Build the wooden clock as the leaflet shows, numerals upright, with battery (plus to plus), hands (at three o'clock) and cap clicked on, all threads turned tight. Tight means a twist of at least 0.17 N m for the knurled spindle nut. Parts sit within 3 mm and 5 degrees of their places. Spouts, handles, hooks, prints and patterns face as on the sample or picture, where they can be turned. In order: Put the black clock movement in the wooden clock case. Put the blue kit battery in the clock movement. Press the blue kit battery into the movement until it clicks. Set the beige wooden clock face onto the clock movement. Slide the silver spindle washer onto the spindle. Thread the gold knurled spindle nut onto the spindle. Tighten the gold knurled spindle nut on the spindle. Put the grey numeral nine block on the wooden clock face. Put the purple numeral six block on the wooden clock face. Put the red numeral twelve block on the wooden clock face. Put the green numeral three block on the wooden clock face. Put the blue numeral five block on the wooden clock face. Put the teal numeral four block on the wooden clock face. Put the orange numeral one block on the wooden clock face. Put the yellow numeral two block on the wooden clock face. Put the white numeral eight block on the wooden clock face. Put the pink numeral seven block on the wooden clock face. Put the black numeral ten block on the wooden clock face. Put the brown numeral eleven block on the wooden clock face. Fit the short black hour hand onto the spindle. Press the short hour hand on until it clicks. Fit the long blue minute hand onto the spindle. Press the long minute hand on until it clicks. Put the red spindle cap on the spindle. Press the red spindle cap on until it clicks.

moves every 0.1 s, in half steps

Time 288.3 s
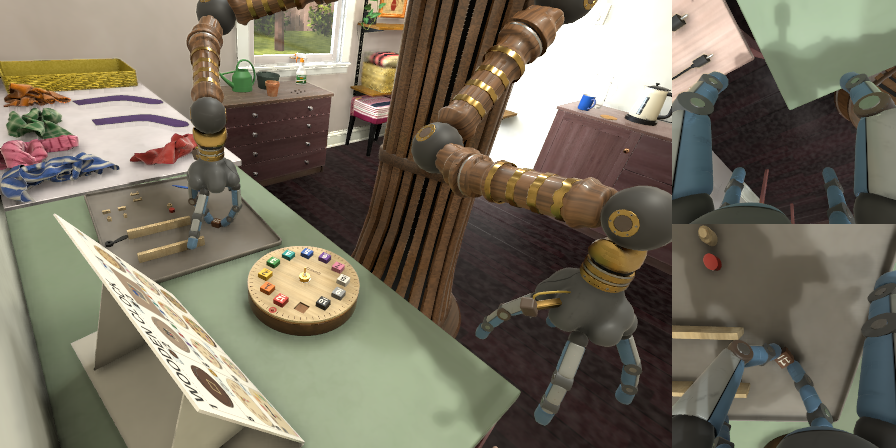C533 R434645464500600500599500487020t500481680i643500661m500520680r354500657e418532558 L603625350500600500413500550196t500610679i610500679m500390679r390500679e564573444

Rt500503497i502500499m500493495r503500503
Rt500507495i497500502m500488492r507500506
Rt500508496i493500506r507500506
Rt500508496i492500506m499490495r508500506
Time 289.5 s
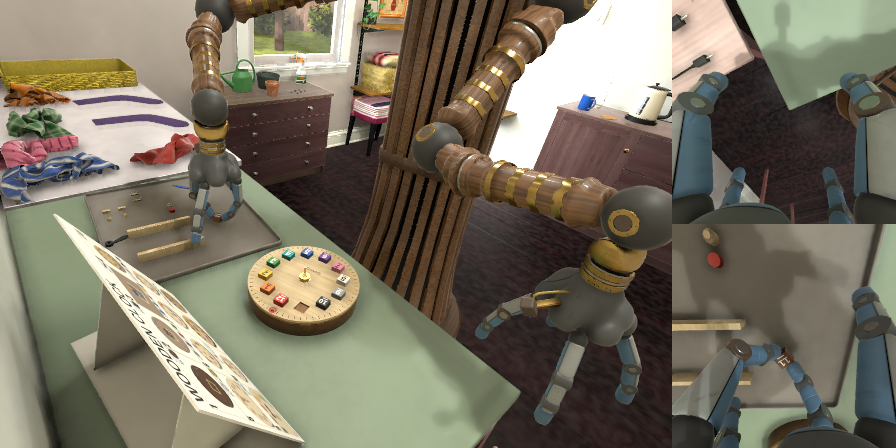C533 R436638462500600500598500480018t500481678i623500674m501519678r378500675e418530558 L603625350500600500413500550196t500610679i610500679m500390679r390500679e564573444

R553430435500540500500e498498440
R569436414500554500500e505508412
R581452403502562501500r502500501e514524397
R586472397500566500500e527538387
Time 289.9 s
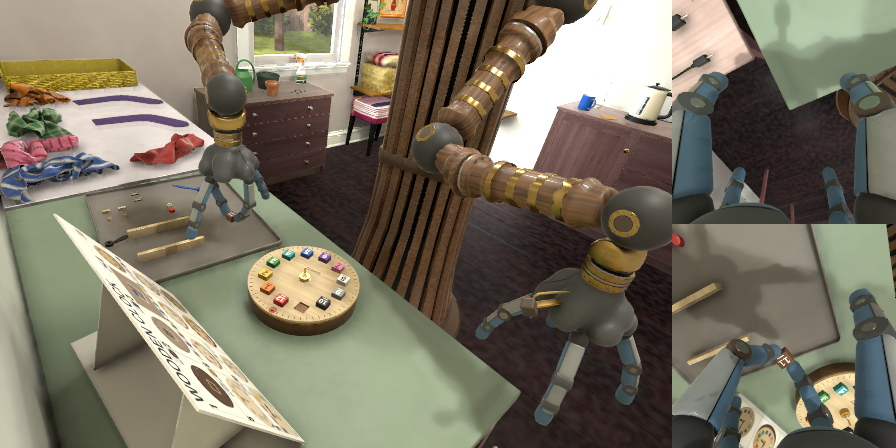C533 R452626442500600500580500441018t500481678i621500675m501519678r380500676e419532542 L603626350500600500413500550196t500610679i610500679m500390679r390500679e564573444

R586488397500566500500e536542389
R584496398500566500500e546542386
R587498398500566500500e553540387
R586500397499566502500e562536388
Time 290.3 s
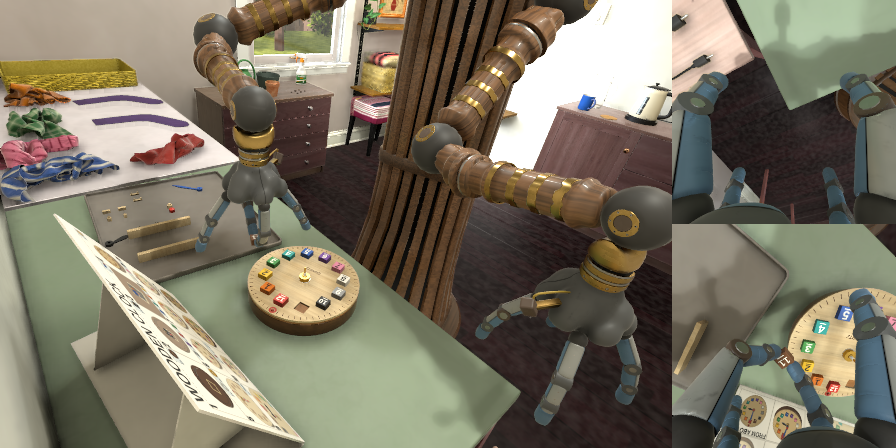C533 R470626419500600501540501408018t500481678i621500675m501519678r381500676e428541516 L603625350500600500413500550196t500610679i610500679m500390679r390500679e564573445

R584506398499566502500e569532392
R584512398497566500500e574526395
R584518398497566500500e581524399
R574518408496560502500e581518409
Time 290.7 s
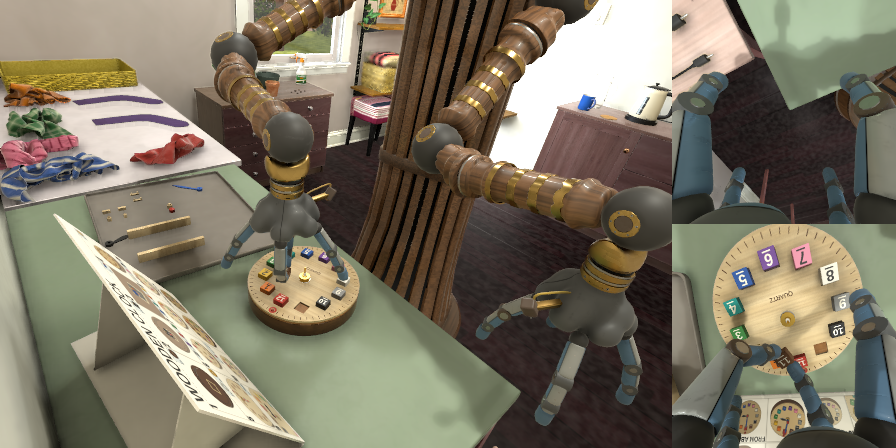C533 R489629396500600502490502401018t500481678i621500675m501519678r381500676e445547493 L603626349500600500413500550196t500610679i610500679m500390679r390500679e564573445

R562518424496550502500e573512425
R545512446497536500500
R523506470497518500500
R507500488496508502500m498491496r501500500
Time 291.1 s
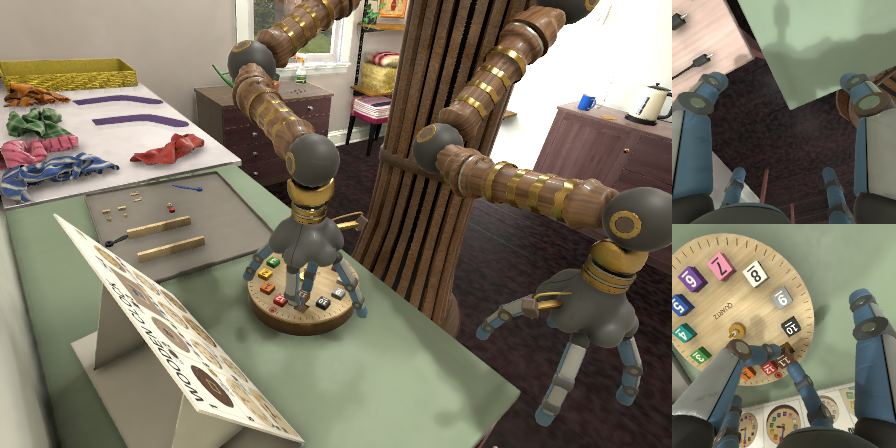C533 R497632385500600501467501406018t500481678i621500675m501519678r381500676e457548480 L603626349500600500413500550196t500610679i610500679m500390679r390500679e564573445

hold
R500498503
R500500503498498499500m499490495r502500501
hold
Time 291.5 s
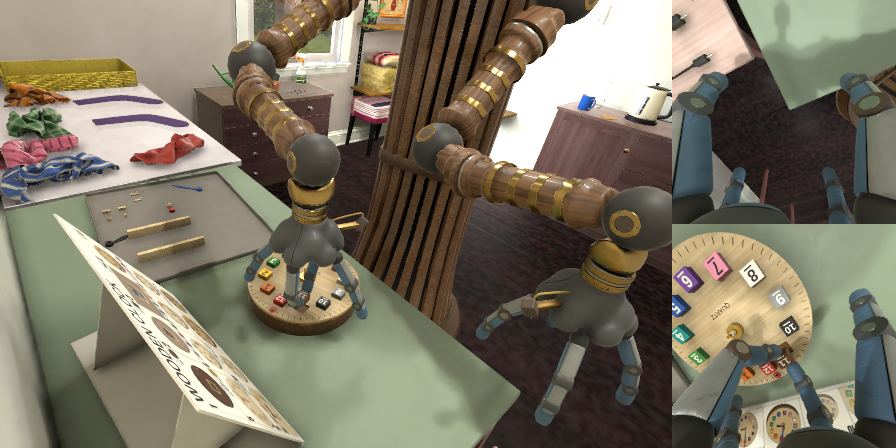C533 R497632385500600500467500406019t500481678i621500675m500519679r383500677e458548480 L603626349500600500413500550196t500610679i610500679m500390679r390500679e564573445

hold
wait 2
R498498503
hold
R499498504
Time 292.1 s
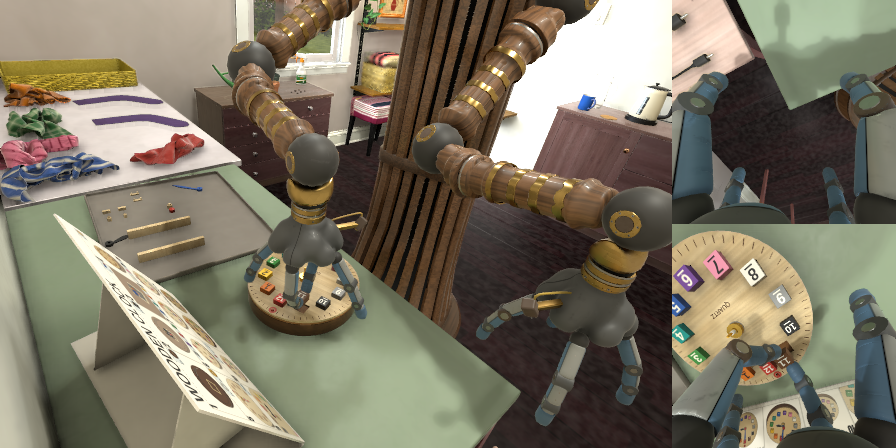C533 R497632385500600500467500406019t500481678i621500675m500519679r384500677e457549481 L603626349500600500413500550196t500610679i610500679m500390679r390500679e564573445

hold
hold
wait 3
R502500501
R503504500500498500500
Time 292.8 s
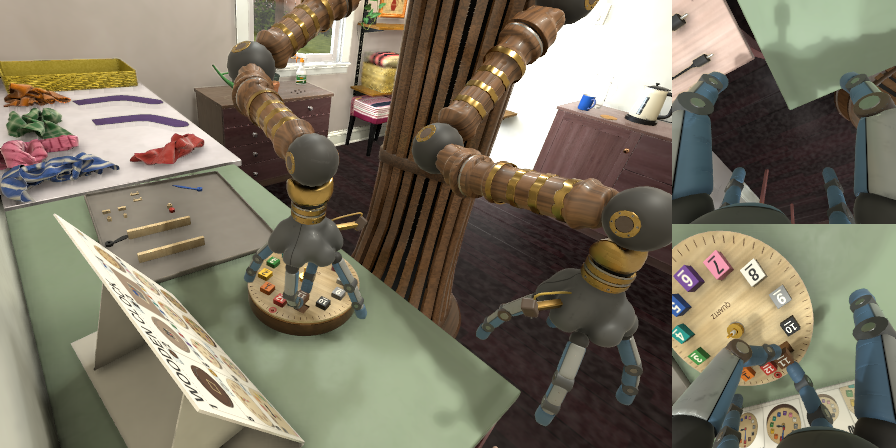C533 R497632385500600500467500406019t500481678i621500675m500519679r384500677e457549481 L603626349500600500413500550196t500610679i610500679m500390679r390500679e564573445

R503510500500496500500
R502514501m500489494
R503514502
R502514501
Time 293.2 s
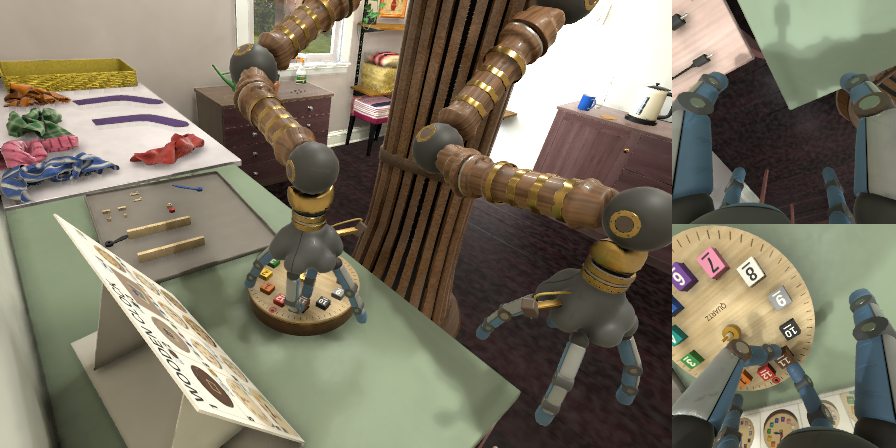C533 R497635385500600500469500405018t500481678i621500675m500519678r384500677e459550481 L603626349500600500413500550196t500610679i610500679m500390679r390500679e564573445

R500510503
R500506503
hold
hold
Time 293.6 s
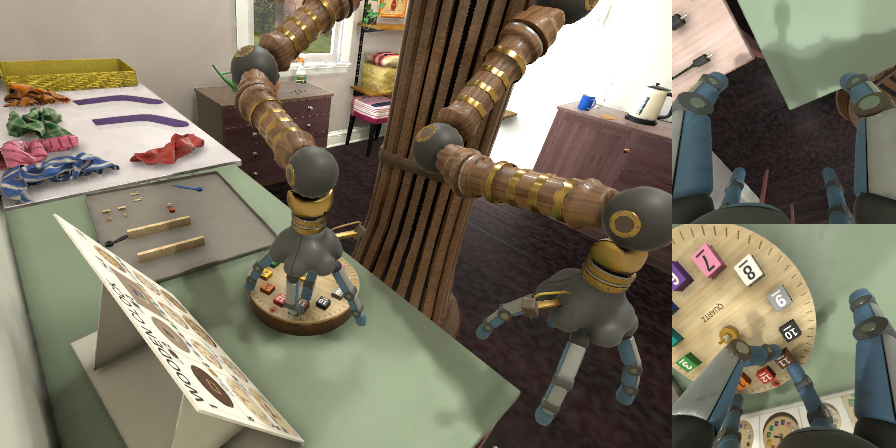C533 R497637385500600500469500405018t500481678i621500675m500519678r384500677e459551481 L603626349500600500413500550196t500610679i610500679m500390679r390500679e564573445

hold
Rt500505497m500492496
R500500503t500502499m500497499
Rt500499500m500501500
R500498503t500499500
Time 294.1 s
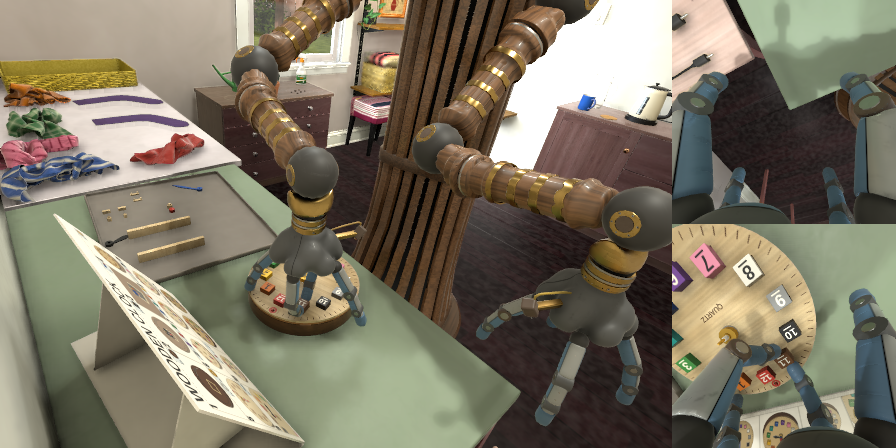C533 R497637385500600500469500405020t500480678i621500675m500520679r384500677e459551481 L603626349500600500413500550196t500610679i610500679m500390679r390500679e564573445

R500496503t500498500m500502500
R500494503t500498500m500503500
Rt500498500m500503500
Rt500498500i505500497r494500497
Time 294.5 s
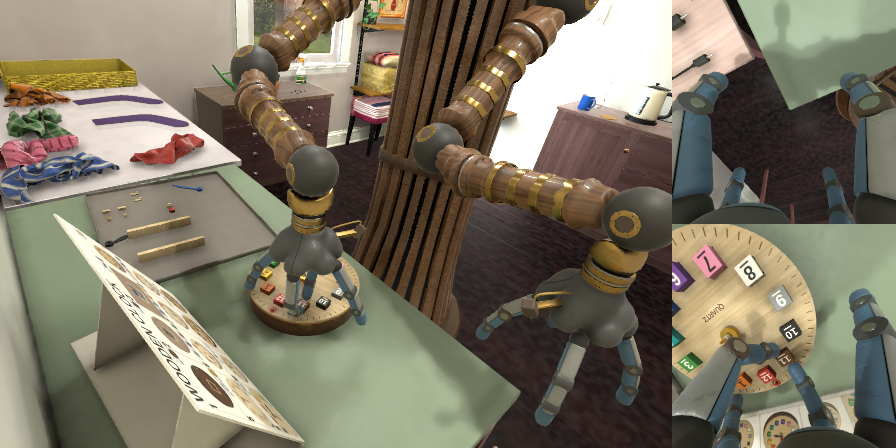C533 R497636385500600500469500405025t500478678i621500675m500523679r384500677e459551481 L603626349500600500413500550196t500610679i610500679m500390679r390500679e564573445

Ri514500491m500502500r483500491
Rt500499500i514500491r477500486
R500494500t500499500i514500490r480500486
R500478500i513500490r488500491
